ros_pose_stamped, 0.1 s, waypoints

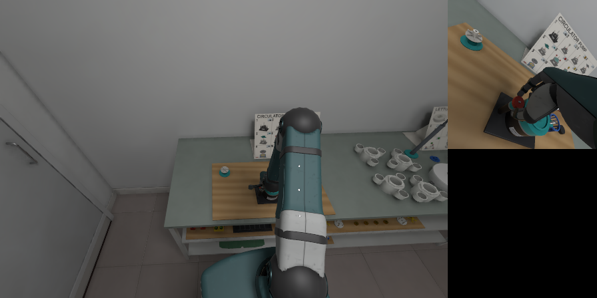R 514 -140 869, 0 0 -100, 95 -32 0, 16, tips 13 25 124, 19 68 126, 6 43 71. Camera 19 158 1739, 67 -12 -73, -18 -98 0
pose: {position: {x: 0.5141, y: -0.1398, z: 0.8687}, orientation: {x: 0.813, y: 0.582, z: 0.000, w: 0.001}}
gripper: {position: 0.0158}
thumb: {thumb_x: 0.0127, thumb_y: 0.0247, thumb_z: 0.1244}
index: {index_x: 0.0188, index_y: 0.0679, index_z: 0.1260}
middle: {middle_x: 0.0064, middle_y: 0.0431, middle_z: 0.0708}

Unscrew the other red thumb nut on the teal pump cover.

pose: {position: {x: 0.5145, y: -0.1396, z: 0.8689}, orientation: {x: 0.814, y: 0.580, z: -0.001, w: -0.003}}
gripper: {position: 0.0070}
thumb: {thumb_x: 0.0167, thumb_y: 0.0327, thumb_z: 0.1224}
index: {index_x: 0.0158, index_y: 0.0589, index_z: 0.1240}
middle: {middle_x: 0.0064, middle_y: 0.0431, middle_z: 0.0709}
